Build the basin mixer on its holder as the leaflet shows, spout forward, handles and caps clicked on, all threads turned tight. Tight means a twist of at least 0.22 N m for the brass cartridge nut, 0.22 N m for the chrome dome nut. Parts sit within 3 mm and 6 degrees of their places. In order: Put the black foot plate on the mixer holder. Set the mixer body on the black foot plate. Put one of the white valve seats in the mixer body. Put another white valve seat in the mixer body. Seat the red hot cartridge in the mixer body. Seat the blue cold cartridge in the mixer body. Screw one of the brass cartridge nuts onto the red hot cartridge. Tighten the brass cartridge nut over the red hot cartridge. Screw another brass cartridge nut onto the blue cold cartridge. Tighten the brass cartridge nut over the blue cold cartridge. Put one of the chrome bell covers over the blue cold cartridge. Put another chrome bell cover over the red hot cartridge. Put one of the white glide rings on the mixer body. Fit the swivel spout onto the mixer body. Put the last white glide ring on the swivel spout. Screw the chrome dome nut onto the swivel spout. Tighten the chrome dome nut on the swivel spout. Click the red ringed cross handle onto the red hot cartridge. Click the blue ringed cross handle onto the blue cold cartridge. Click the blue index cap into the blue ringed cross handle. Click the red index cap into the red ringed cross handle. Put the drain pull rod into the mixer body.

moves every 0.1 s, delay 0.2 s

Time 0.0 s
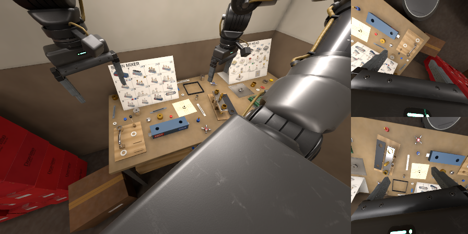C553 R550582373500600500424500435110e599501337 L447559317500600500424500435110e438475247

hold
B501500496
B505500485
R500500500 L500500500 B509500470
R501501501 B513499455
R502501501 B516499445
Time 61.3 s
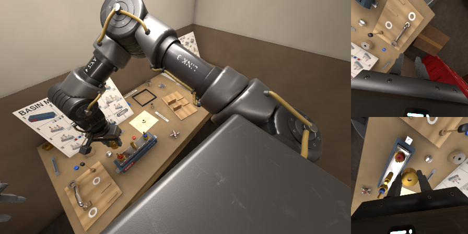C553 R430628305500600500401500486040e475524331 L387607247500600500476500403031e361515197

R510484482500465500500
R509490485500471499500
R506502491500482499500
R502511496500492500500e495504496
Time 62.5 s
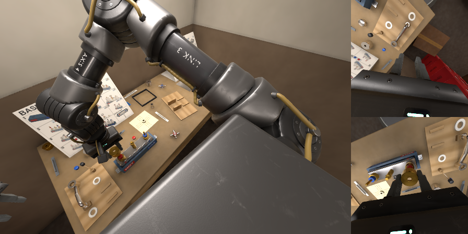C553 R436624295500600500429500430040e474515325 L387607247500600500476500403031e361515197

R500528500
R500527500
R500520500
R500511500
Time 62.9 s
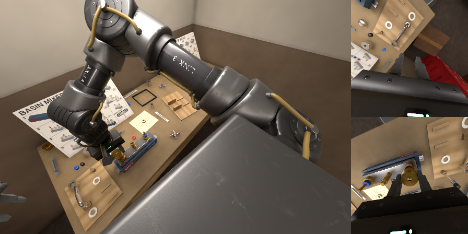C553 R435633296500600500429500430040e471521325 L387607247500600500476500403031e361515197

R501505500
R501503500
R500503500
R500504500
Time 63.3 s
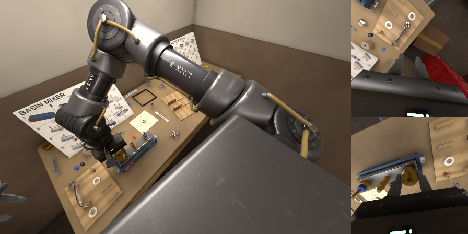C553 R435638296500600500429500430040e470526325 L387607247500600500476500403031e361515197

R500505500
R500503500
hold
hold
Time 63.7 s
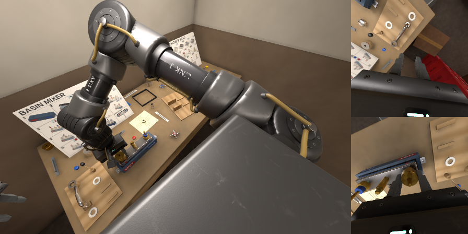C553 R435639296500600500429500430040e469527325 L387607247500600500476500403031e361515197

hold
R500502500500524500500
R500502500500549500500
R500502500500562500500
R500502500500564500500e502514508
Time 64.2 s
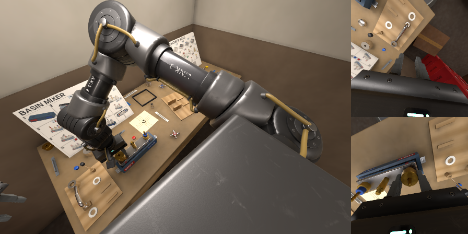C553 R435639296500600500422500437040e469527326 L387607247500600500476500403031e361515197

R500502500500564500500
R500502500500564500500
R500502500500564500500
R500502500500565500500
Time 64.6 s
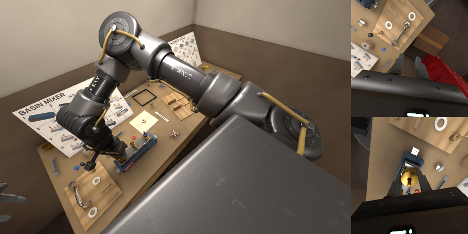C553 R435639296500600500402500519040e471532330 L387607247500600500476500403031e361515197

R500502500500564500500
R500502500500563500500
R500502499500563500500e501515504
R500502499500564500500
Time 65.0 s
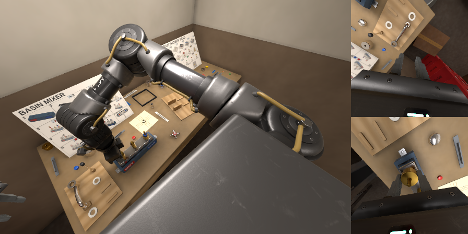C553 R435639296500600500452500588040e472539334 L387606247500600500476500403031e361515197

R500502499500564500500
R500502499500564500500e501507502
R500502499500564500500e500501500
R500502499500564500500
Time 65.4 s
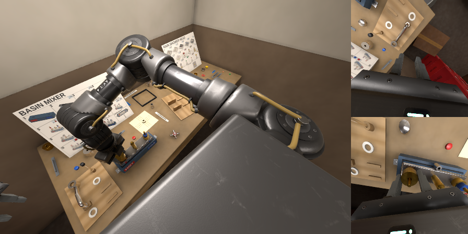C553 R435640296500600500537500593040e473545336 L387607247500600500476500403031e361515197

R500502499500564500500e499501499
R500502499499564500500
R500502499500564500500e499498499
R500502499500563500500e499499499
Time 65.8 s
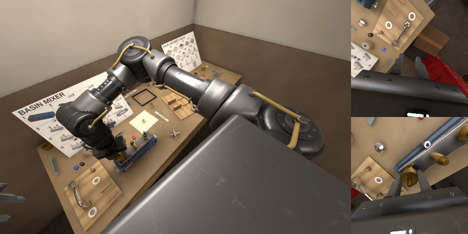C553 R435639296500600500595500530040e473545336 L387606247500600500476500403031e361515197

R500502499499563500500e501502501
R500502499499564500500e500500500
R500502499500564500500
R500502499500563500500e499500499
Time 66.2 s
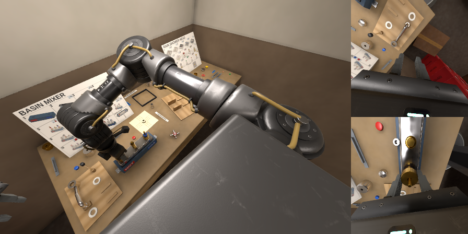C553 R435639296500600500584500446040e473545336 L387607247500600500476500403031e361515197

R500502499500563500500e500502500
R500502499500559500500
R500502499500539500500
R500502500500517500500
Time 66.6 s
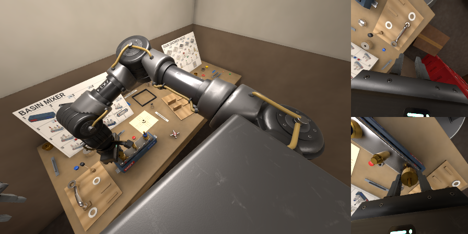C553 R435639296500600500512500401040e473545336 L387606247500600500476500403031e361515197

hold
hold
hold
R500502500500500500510
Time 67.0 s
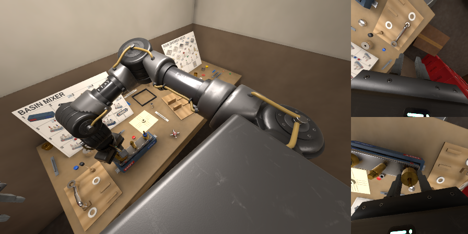C553 R435639296500600500477500403040e473546336 L387606247500600500476500403031e361514197

R500502500500500500507
hold
hold
R500499499500486500500
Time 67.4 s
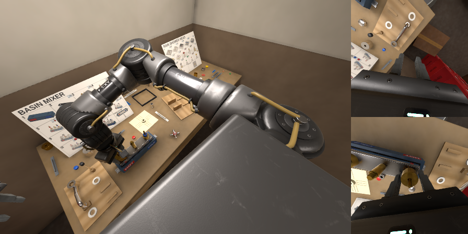C553 R435639296500600500477500403047e473547336 L387606247500600500476500403031e361514197

R500498499500463500500e498488497
R500498500500444500500
R500499501500437500500
R500500500500436500500e498486495
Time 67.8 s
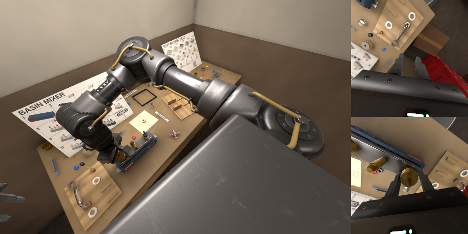C553 R435640295500600500509500400047e473546336 L387606247500600500476500403031e361515197

R500499500500437500500
R501500500500437500500e498484494
R501500500500436500500
R500500500500436500500
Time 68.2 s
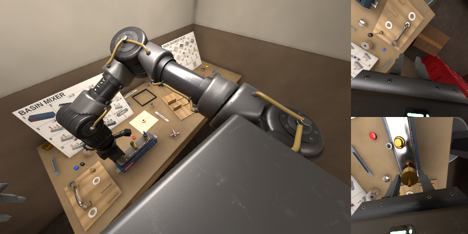C553 R435639295500600500583500444047e472540334 L387606247500600500476500403031e361515197

R500500500500437500500e497484491
R500499500500436500500
R500499500500436500500
R500500500500436500500e499497498
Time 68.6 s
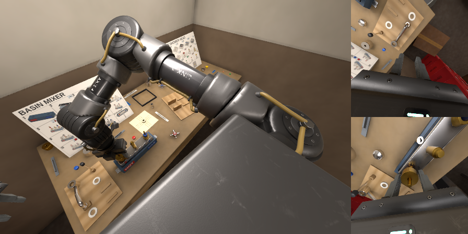C553 R435640295500600500596500529047e471534330 L387607247500600500476500403031e361515197

R500500500500436500500e500501501
R501500500500436500500e501504503
R500500501500436500500
R500500500500436500500e500500500
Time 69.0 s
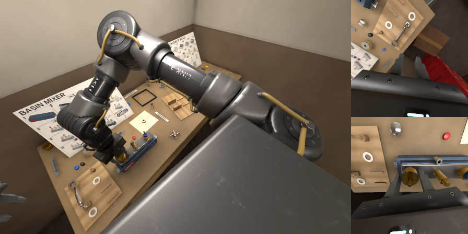C553 R435640295500600500537500593047e470531329 L387607247500600500476500403031e361515197

R500500500500437500500
R500500500500437500500e501501502
R500500500500436500500
R500500500499443500500e501503502
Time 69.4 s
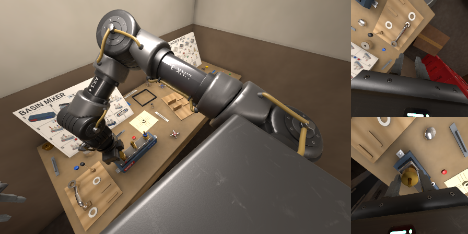C553 R435640296500600500451500587047e470531328 L387607247500600500476500403031e361515197

R500500500500454500500
R501500500500470500486
R501499500500486500500
hold
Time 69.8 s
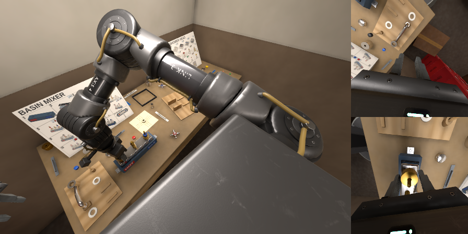C553 R435639295500600500406500533047e470531328 L387606247500600500476500403031e361515197

hold
R500500500500513500490
R500501500500534500490
R500501500500552500500
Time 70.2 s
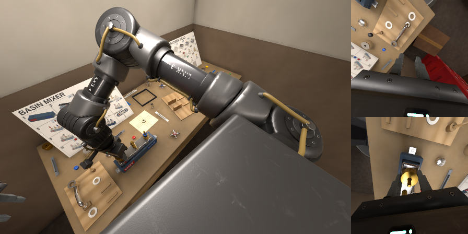C553 R435639296500600500404500528040e470530328 L387606247500600500476500403031e361515197

R500501500500558500500
R500501500500559500500
R500501500500560500500
R500501500500560500500
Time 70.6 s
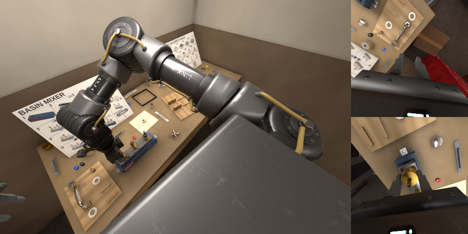C553 R435639296500600500444500583040e471534331 L387606247500600500476500403031e361515197

R500501500500560500500
R500501499500559500500
R500501499500559500500e502512505
R500501499500559500500
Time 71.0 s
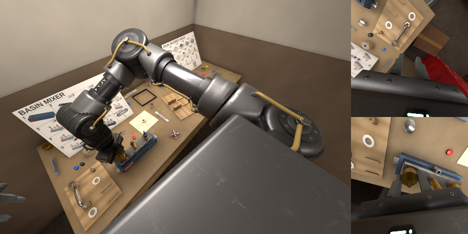C553 R435639296500600500524500597040e472541334 L387606247500600500476500403031e361515197

R500501499500560500500e501508502
R500501499500560500500e500502500
R500501499500559500500
R500501499500559500500e499498499
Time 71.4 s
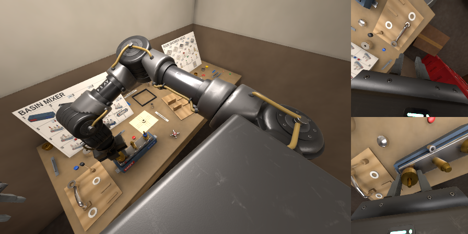C553 R435639296500600500588500548040e473545336 L387606247500600500476500403031e361515197

R500501500500560500500
R500501500500559500500e500503500
R500501500500560500500e499499498
R500501500500559500500
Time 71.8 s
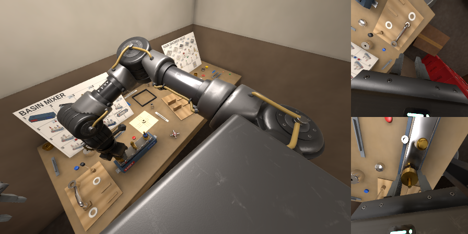C553 R435640296500600500595500468040e473546336 L387607247500600500476500403031e361515197

R500501500500559500500e499498498
R500501500500560500500e499499498
R500501500500560500500
R500501500500547500500
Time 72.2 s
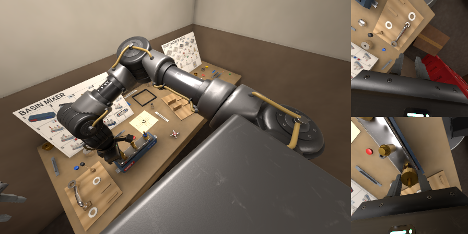C553 R435640296500600500541500409040e473545336 L387607247500600500476500403031e361515197

R500501500500525500500
hold
hold
hold
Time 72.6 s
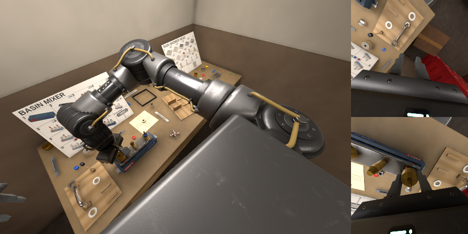C553 R435640296500600500488500401040e473547336 L387606247500600500476500403031e361515197

R500501500500499500510
R500501500500499500507
hold
hold
R500499500500487500500
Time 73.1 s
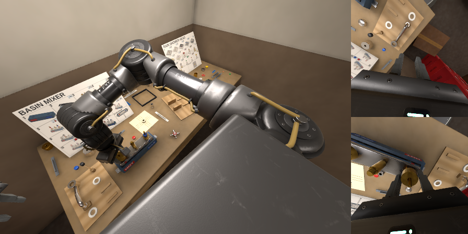C553 R435640296500600500488500401050e473547336 L387607247500600500476500403031e361515197

R500499500500463500500e499489498
R500499500500444500500
R500499500500437500500
R500499500500437500500e497484494
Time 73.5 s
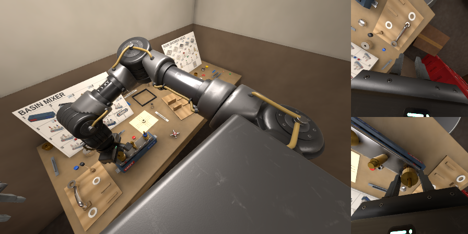C553 R435640296500600500521500402047e473545336 L387606247500600500476500403031e361514197

R501500500500437500500
R501500500500436500500
R500500500500436500500e497486493
R500499500500436500500
